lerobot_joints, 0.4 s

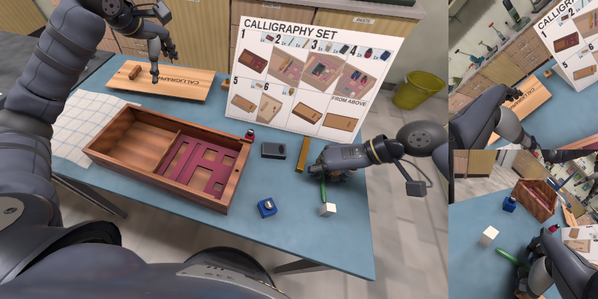R joints 61 60 -73 110 104 -63 -54, 429 -181 15, 0 0 -100, -7 100 0, 12, tips 17 28 106, 18 66 107, 6 43 75, -10 40 66, -21 39 60. L joints 54 54 -26 111 56 -98 33, 545 318 200, 0 0 -100, -100 0 0, 96, tips 15 12 123, 21 -106 124, 4 -106 125, -13 -107 122, -28 -104 102. Torso joints 611. Base. Head 16 56. Camera 119 20 511, 54 16 -82, 28 -96 0
{"right_j1.pos": 61.4, "right_j2.pos": 60.4, "right_j3.pos": -72.9, "right_j4.pos": 110.3, "right_j5.pos": 103.7, "right_j6.pos": -62.6, "right_j7.pos": -54.0, "right_grip.pos": 12, "right_thumb_x.pos": 17.1, "right_thumb_y.pos": 27.7, "right_thumb_z.pos": 106.1, "right_index_x.pos": 17.6, "right_index_y.pos": 65.8, "right_index_z.pos": 107.4, "right_middle_x.pos": 6.2, "right_middle_y.pos": 43.4, "right_middle_z.pos": 74.5, "right_ring_x.pos": -9.9, "right_ring_y.pos": 40.3, "right_ring_z.pos": 66.1, "right_little_x.pos": -20.9, "right_little_y.pos": 39.1, "right_little_z.pos": 59.7, "left_j1.pos": 54.5, "left_j2.pos": 53.9, "left_j3.pos": -26.4, "left_j4.pos": 111.3, "left_j5.pos": 56.2, "left_j6.pos": -97.8, "left_j7.pos": 32.9, "left_grip.pos": 100, "left_thumb_x.pos": 15.1, "left_thumb_y.pos": 12.0, "left_thumb_z.pos": 123.1, "left_index_x.pos": 21.1, "left_index_y.pos": -105.7, "left_index_z.pos": 124.2, "left_middle_x.pos": 4.0, "left_middle_y.pos": -106.2, "left_middle_z.pos": 125.3, "left_ring_x.pos": -12.5, "left_ring_y.pos": -106.9, "left_ring_z.pos": 121.5, "left_little_x.pos": -28.1, "left_little_y.pos": -104.4, "left_little_z.pos": 102.2, "t1.pos": 611.2, "forward.pos": 0.0, "left.pos": 0.0, "turn_left.pos": 0.0, "pan.pos": 16.4, "tilt.pos": 55.5}

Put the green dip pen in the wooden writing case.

{"right_j1.pos": 60.0, "right_j2.pos": 59.1, "right_j3.pos": -73.6, "right_j4.pos": 108.5, "right_j5.pos": 102.8, "right_j6.pos": -62.5, "right_j7.pos": -56.6, "right_grip.pos": 12, "right_thumb_x.pos": 17.1, "right_thumb_y.pos": 27.6, "right_thumb_z.pos": 106.1, "right_index_x.pos": 17.6, "right_index_y.pos": 65.8, "right_index_z.pos": 107.4, "right_middle_x.pos": 6.2, "right_middle_y.pos": 43.4, "right_middle_z.pos": 74.7, "right_ring_x.pos": -9.7, "right_ring_y.pos": 40.3, "right_ring_z.pos": 66.8, "right_little_x.pos": -20.6, "right_little_y.pos": 39.2, "right_little_z.pos": 59.8, "left_j1.pos": 54.4, "left_j2.pos": 53.9, "left_j3.pos": -26.4, "left_j4.pos": 111.2, "left_j5.pos": 56.2, "left_j6.pos": -97.8, "left_j7.pos": 32.9, "left_grip.pos": 100, "left_thumb_x.pos": 15.1, "left_thumb_y.pos": 12.0, "left_thumb_z.pos": 123.1, "left_index_x.pos": 21.1, "left_index_y.pos": -105.7, "left_index_z.pos": 124.2, "left_middle_x.pos": 4.0, "left_middle_y.pos": -106.2, "left_middle_z.pos": 125.3, "left_ring_x.pos": -12.5, "left_ring_y.pos": -106.9, "left_ring_z.pos": 121.5, "left_little_x.pos": -28.1, "left_little_y.pos": -104.4, "left_little_z.pos": 102.2, "t1.pos": 611.2, "forward.pos": 0.0, "left.pos": 0.0, "turn_left.pos": 0.0, "pan.pos": 16.4, "tilt.pos": 55.5}
